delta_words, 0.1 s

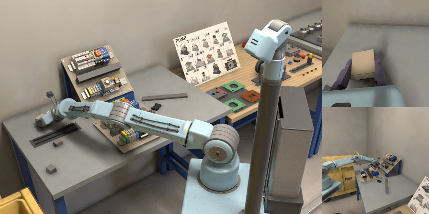R -581 1052 1534, -76 47 45, 51 1 86, 49. Base. Camera 1089, -2 55 83, 100 3 0

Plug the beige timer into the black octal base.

R right 20 up 16 near 13 tipnear 1 cw 4 tipright 1 close 9
